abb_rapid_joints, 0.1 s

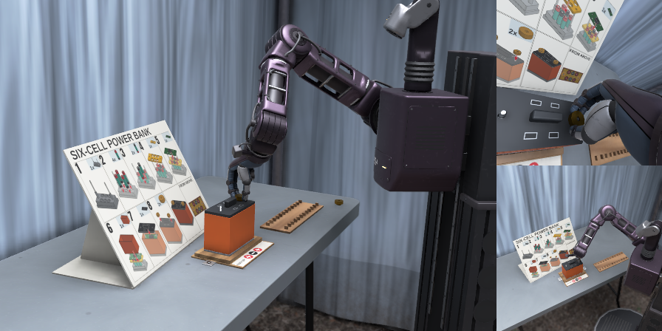R joints 125 -2 -131 104 102 -79 153, 453 -16 121, 0 0 -100, 45 -89 0, 17, tips 7 24 104, 22 51 105, 6 57 106, -8 36 47, -18 35 43. Torso joints 575. Base. Camera 561 1273 505, -10 -97 -23, -100 9 3
MoveAbsJ [124.6,-2.1,-131.2,104.0,102.3,-79.0,152.7], vmax, fine, tool0;
g_MoveTo 17.3;
Set_thumb [7.5,24.2,103.8];
Set_index [21.7,51.1,104.8];
Set_middle [5.7,57.1,105.6];
Set_ring [-8.4,35.5,47.2];
Set_little [-18.3,35.0,42.7];
Set_torso [574.6];
Set_base [0.0,0.0,0.0];

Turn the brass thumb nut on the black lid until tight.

MoveAbsJ [124.6,-2.0,-131.1,103.9,102.7,-79.3,152.8], vmax, fine, tool0;
g_MoveTo 23.3;
Set_thumb [7.4,20.2,103.7];
Set_index [21.7,55.2,104.9];
Set_middle [6.3,61.1,105.5];
Set_ring [-8.4,34.5,47.2];
Set_little [-17.9,34.6,42.8];
